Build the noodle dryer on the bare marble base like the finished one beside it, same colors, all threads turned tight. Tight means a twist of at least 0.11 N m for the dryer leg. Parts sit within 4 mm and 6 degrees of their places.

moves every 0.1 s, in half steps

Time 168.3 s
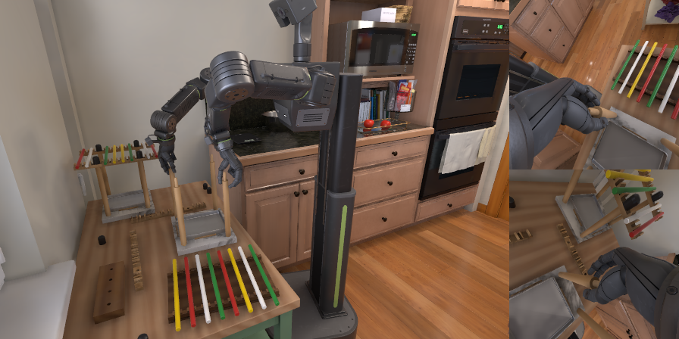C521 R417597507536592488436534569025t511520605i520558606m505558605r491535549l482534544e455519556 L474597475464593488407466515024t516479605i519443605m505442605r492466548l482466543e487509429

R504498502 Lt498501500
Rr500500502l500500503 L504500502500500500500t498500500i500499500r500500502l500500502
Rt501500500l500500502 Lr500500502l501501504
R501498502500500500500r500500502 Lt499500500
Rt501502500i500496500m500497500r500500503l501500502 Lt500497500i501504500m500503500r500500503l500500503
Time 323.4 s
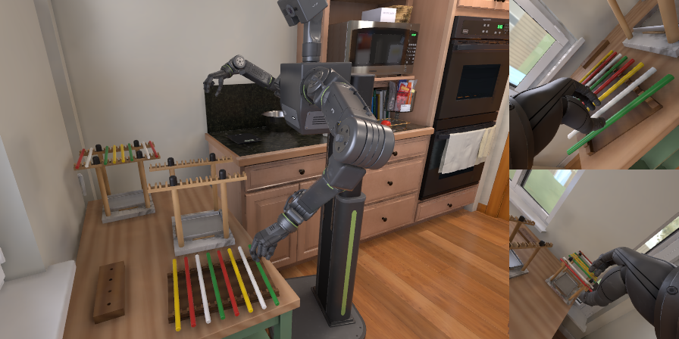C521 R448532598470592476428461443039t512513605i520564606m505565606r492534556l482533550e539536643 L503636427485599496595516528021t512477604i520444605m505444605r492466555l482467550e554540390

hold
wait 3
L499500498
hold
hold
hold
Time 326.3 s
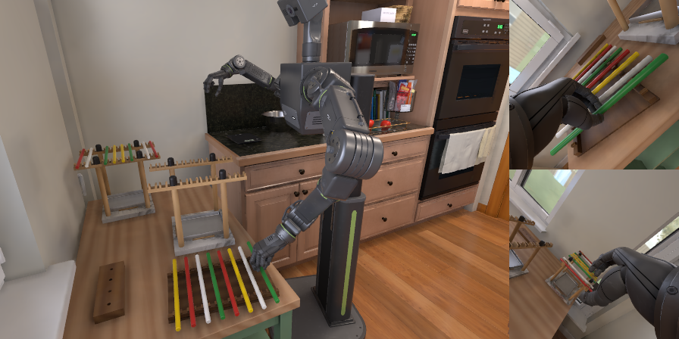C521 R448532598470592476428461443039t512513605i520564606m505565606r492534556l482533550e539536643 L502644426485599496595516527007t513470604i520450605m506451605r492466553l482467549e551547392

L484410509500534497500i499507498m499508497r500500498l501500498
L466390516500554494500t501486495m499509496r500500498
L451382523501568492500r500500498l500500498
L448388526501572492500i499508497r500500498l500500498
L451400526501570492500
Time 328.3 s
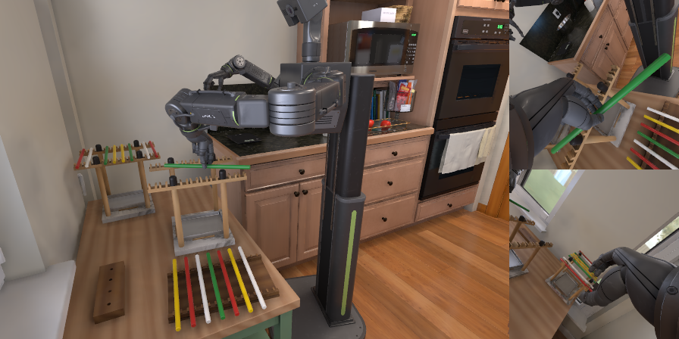C521 R448532598470592476428461443039t512513605i520564606m505565606r492534556l482533550e539536643 L462571451499600493480493402007t513470604i521451605m506451605r491464547l482465543e519524395

L435464584490584503500e361412596
L433474591491582505500e372390619
L430482594491582508500e380384646
L425494600492582509500e392392678
L423510602494580508500e408412707
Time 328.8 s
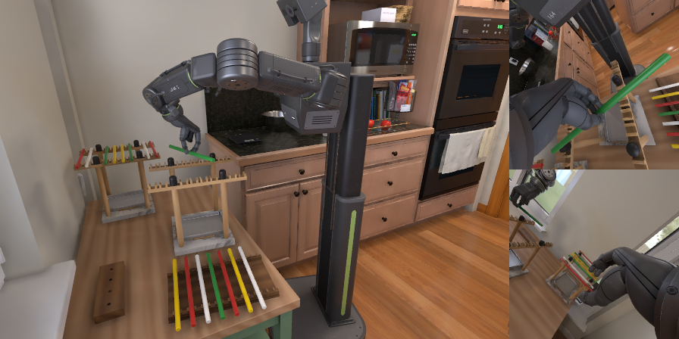C521 R448532598470592476428461443039t512513605i520564606m505565606r492534556l482533550e539536643 L444567473489599490423485438007t513470604i521451605m506451605r491464547l482465543e491502422

R503498497 L430538594495574510500e426454704
L441562576498562510500e446498674
L463570549499542508500e466532608
L484564524500522506500e477546551
L497542505500508503500
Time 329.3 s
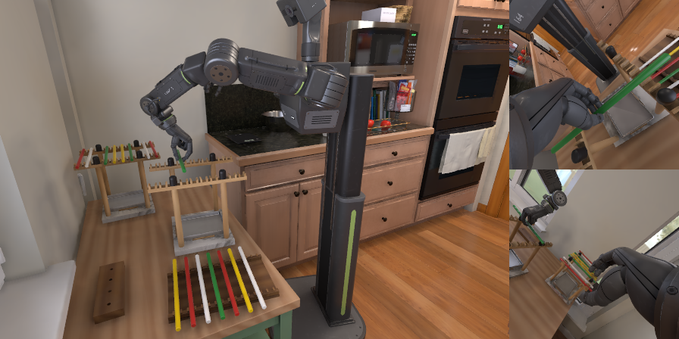C521 R448532599470592476428461443039t512513605i520564606m505565606r492534556l482533550e539536643 L434579487482598493407480470007t513470604i521451605m506451605r491464547l482465543e479500454

hold
L504504499
hold
hold
hold
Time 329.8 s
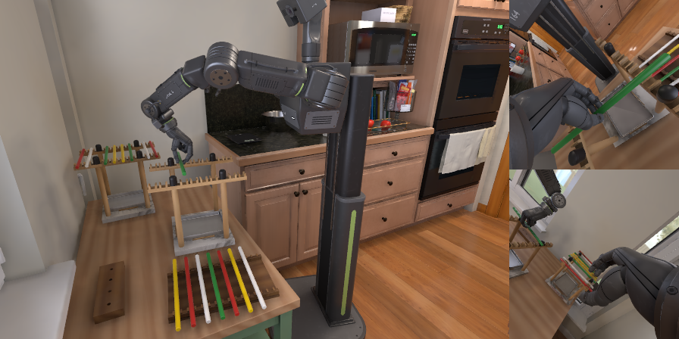C521 R448532599470592476428461443039t512513605i520564606m505565606r492534556l482533550e539537643 L434580487481598493407480470007t513470604i521451605m506451605r491464547l482465543e479502455

hold
L506500495t502487496i498506498m499510495
hold
L505498496
hold
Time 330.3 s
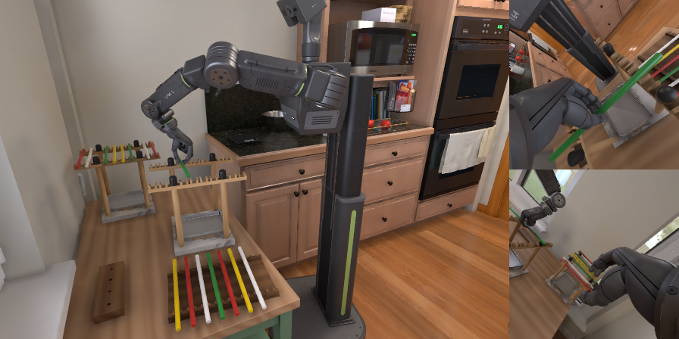C521 R448532598470592476428461443039t512513605i520564606m505565606r492534556l482533550e539537643 L434580486481598493407480470007t514471605i520451605m506453605r491464547l482465543e479502454

Lt500485495m499507496
hold
hold
L503504497500504500500
L503512497499512498500
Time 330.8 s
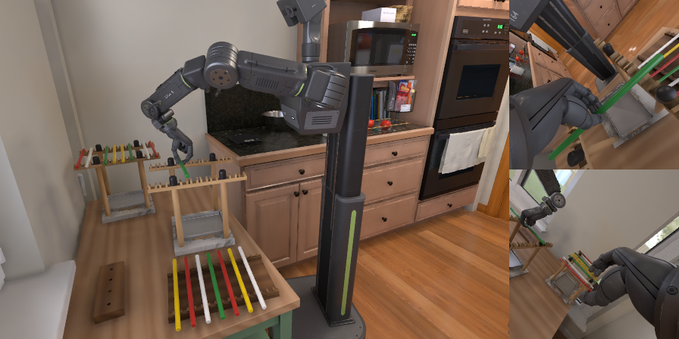C521 R448532598470592476428461443039t512513605i520564606m505565606r492534556l482533550e539537643 L434580486481598494406480471007t513471605i520451605m506452605r491464547l482465543e479502454

L503518497497516500500e494510524
L502522499497518500500e493510532
L502516499497514500500e496506527
hold
L504502499
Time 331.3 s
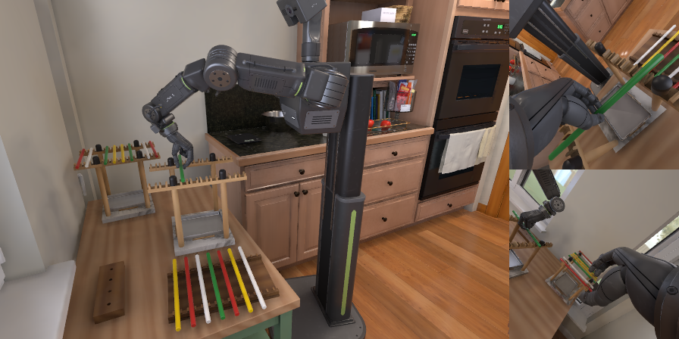C521 R448532598470592476428461443039t512513605i520564606m505565606r492534556l482533550e539536643 L434584486482598494404481481007t513471605i520451605m506452605r491464547l482465543e478504458

hold
hold
hold
hold
Lt499486495
hold
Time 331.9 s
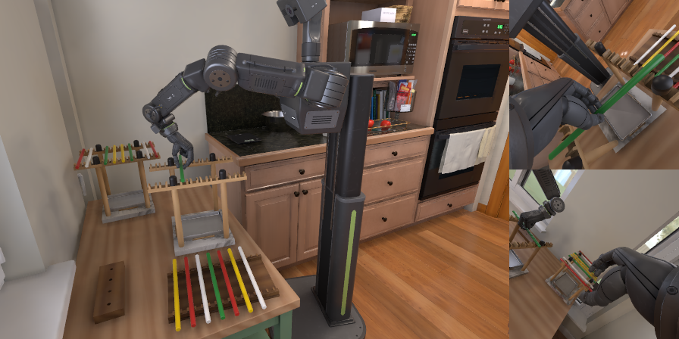C521 R448532598470592476428461443039t512513605i520564606m505565606r492534556l482533550e539536643 L434584486482598494404481481007t513471605i520451605m506452605r491464547l482465543e478504459

hold
L503498500500496500500
L502500499500492500500
L502508499
L503516497e497524490
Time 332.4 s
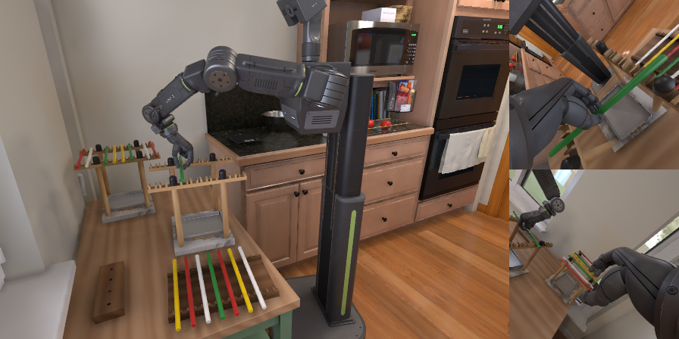C521 R448532598470592476428461443039t512513605i520564606m505565606r492534556l482533550e539536643 L434585486482598493404481478007t512471604i520451605m506452605r491464547l482465543e478504458

L503522497501498502500
L503522497
L503514497
hold
hold
hold
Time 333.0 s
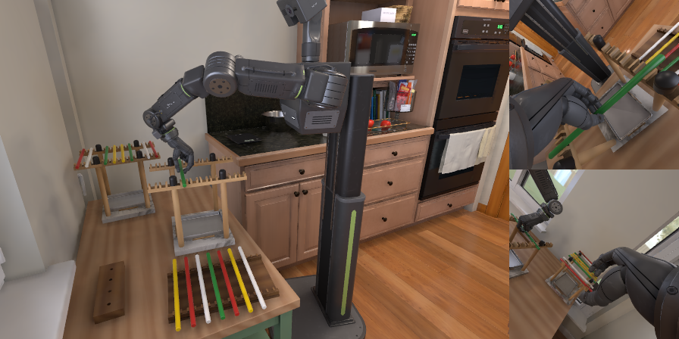C521 R448532598470592476428461443039t512513605i520564606m505565606r492534556l482533550e539536643 L434588486481598493405480477007t512471604i520451605m506452605r491464547l482465543e477508457

L503500497
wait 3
L503500497
hold
hold
Lt500493498i500503499m499504499
L503498497t500499500i500500501m500501500
Lt500501500i500499500m500499500
L503496497t500501500i500498500m500498500
L503482497500498500500t500502499i500498499m500498499
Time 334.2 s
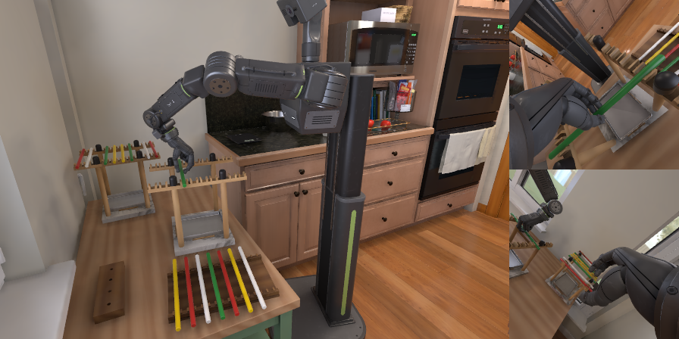C521 R448532598470592476428461443039t512513605i520564606m505565606r492534556l482533550e539536643 L434588486481598493405480477011t513473605i520449606m506450605r491464547l482465543e477508456

L505466496502492499500t500502500i500497500m500497500e504478499
L513448481500476497500t500505500i500495500m500495500r500500502l500501503e511466470
L523442462502456496500t500504500i500496500r500501503e518466432
L541456434503438495500m500497500r500502506l501502505e532474383
L554478409506426495500r500500504l500501503e548492352
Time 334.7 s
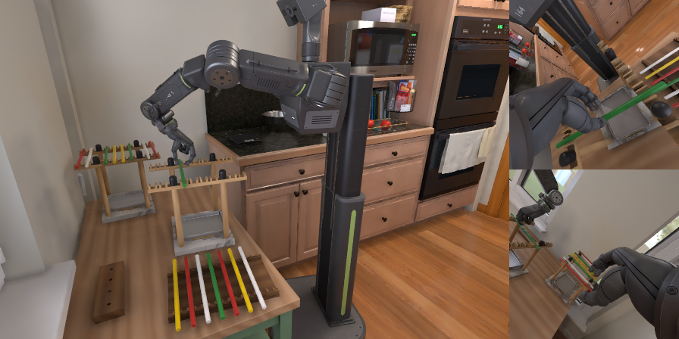C521 R448532599470592476428461443039t512513605i520564606m505565606r492534556l482533550e539536643 L437579481485598490412482456020t512478604i520444605m506445605r491466550l482466546e481501446

L559492400506420495500r500500503l500500502e564508341
L559500400506418495500r500500502l500500501e577524346
L557502407506418495500m500499500l501500501e588534357
L555504414506418495500r500500502e597540370
L556508418507416496500l500500501e608540383
